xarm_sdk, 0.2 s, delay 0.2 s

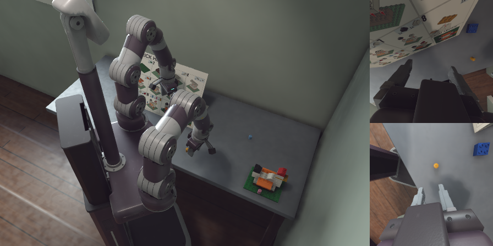R 295 60 87, -10 18 -98, 88 48 0, 37. L 266 335 171, -1 -1 -100, 14 -99 0, 94. Base. Camera -37 -728 1252, 23 62 -75, 94 -34 0
right.set_servo_cartesian([294.8, 59.7, 86.8, -180.0, -11.8, 118.8])
right.set_gripper_position(335)
left.set_servo_cartesian([265.8, 335.4, 170.7, 179.7, 0.6, 8.0])
left.set_gripper_position(850)
base.move(0.0, 0.0, 0.0)

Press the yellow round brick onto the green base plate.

right.set_servo_cartesian([285.5, 116.9, 62.8, -180.4, -12.5, 131.0])
left.set_servo_cartesian([266.0, 335.8, 170.4, 179.7, 0.6, 8.0])
